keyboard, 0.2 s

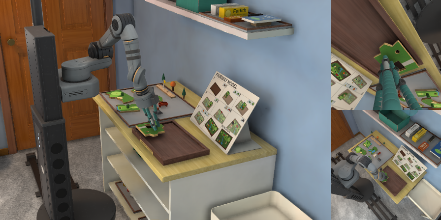R -48 906 1915, 28 95 14, -86 31 -41, 17. Base. Camera 975, 0 39 92, 100 0 0

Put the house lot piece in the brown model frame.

> d2 f2 w1 x6
